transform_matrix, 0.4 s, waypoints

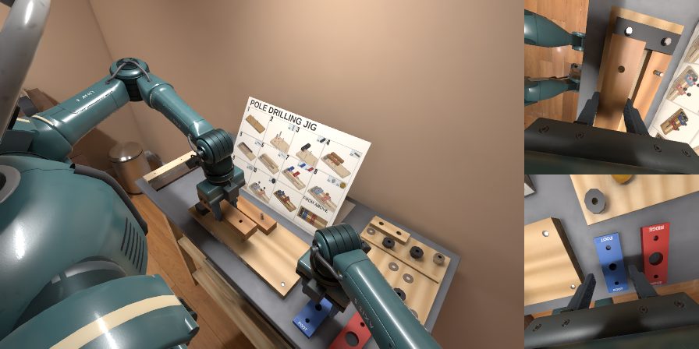R 362 -258 54, 0 0 -100, -2 -100 0, 59. L 357 42 109, 0 1 -100, 100 1 0, 40. Base. Camera 120 -338 618, 53 53 -66, 70 -72 -2
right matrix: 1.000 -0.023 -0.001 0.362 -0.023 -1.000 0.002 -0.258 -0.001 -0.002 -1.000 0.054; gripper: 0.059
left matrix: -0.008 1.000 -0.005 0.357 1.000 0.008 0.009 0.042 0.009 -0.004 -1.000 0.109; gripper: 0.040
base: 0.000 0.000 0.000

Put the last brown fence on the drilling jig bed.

left matrix: -0.008 1.000 0.001 0.356 1.000 0.008 0.005 0.045 0.005 0.002 -1.000 0.093; gripper: 0.031
